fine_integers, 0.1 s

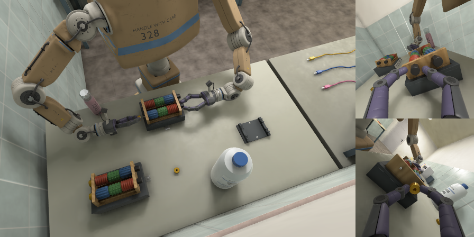R 268 -261 72, 26 97 0, 66 -18 73, 19, tips 0 -18 146, 0 17 146. L 326 -46 75, -26 -97 0, -89 24 -38, 31, tips 0 24 146, 0 -23 147. Base. Camera 704 -331 882, -37 24 -90, 55 84 0
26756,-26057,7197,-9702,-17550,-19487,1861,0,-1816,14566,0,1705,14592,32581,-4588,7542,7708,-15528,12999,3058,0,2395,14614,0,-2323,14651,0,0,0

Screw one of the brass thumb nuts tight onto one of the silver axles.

26755,-26048,7213,-9697,-17549,-19492,403,0,-484,14082,0,-37,13902,32452,-5152,7457,7664,-15548,12940,3054,0,2364,14616,0,-2285,14642,-3,-5,0
